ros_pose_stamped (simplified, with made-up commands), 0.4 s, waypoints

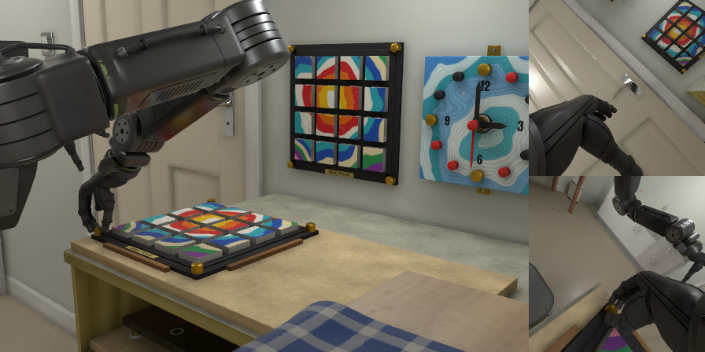R 332 89 42, 0 0 -100, -25 97 0, 13, tips 13 27 104, 20 52 105, 5 52 105, -8 34 53, -18 33 48. L 499 380 129, 71 0 -71, -71 0 -71, 81, tips 13 10 103, 18 -89 104, 3 -90 105, -11 -90 102, -24 -88 86. Base. Camera -187 -801 344, 72 66 -21, 68 -74 -1
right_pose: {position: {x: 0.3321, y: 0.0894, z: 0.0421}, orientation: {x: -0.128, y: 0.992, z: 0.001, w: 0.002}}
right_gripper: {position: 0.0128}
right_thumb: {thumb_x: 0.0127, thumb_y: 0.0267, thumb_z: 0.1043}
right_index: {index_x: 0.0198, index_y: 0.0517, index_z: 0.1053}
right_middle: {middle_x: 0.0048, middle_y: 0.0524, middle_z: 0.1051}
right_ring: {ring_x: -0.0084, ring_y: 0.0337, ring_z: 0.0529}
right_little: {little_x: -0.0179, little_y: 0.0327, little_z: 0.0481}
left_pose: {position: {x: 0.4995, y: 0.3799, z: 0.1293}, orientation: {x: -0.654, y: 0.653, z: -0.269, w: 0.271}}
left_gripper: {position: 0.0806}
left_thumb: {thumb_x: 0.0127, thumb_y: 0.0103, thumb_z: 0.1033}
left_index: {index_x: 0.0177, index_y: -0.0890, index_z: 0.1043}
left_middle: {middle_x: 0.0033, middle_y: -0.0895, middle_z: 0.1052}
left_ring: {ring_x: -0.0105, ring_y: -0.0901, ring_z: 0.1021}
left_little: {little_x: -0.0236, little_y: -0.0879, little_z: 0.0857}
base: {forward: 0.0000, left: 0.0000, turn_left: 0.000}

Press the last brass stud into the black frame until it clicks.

right_pose: {position: {x: 0.3321, y: 0.0894, z: 0.0461}, orientation: {x: -0.128, y: 0.992, z: 0.003, w: 0.002}}
right_gripper: {position: 0.0000}
right_thumb: {thumb_x: 0.0128, thumb_y: 0.0298, thumb_z: 0.1037}
right_index: {index_x: 0.0200, index_y: 0.0502, index_z: 0.1048}
right_middle: {middle_x: 0.0052, middle_y: 0.0502, middle_z: 0.1046}
right_ring: {ring_x: -0.0085, ring_y: 0.0338, ring_z: 0.0527}
right_little: {little_x: -0.0176, little_y: 0.0330, little_z: 0.0489}
left_pose: {position: {x: 0.4996, y: 0.3796, z: 0.1294}, orientation: {x: -0.654, y: 0.653, z: -0.269, w: 0.271}}
base: {forward: 0.0000, left: 0.0003, turn_left: 0.000}
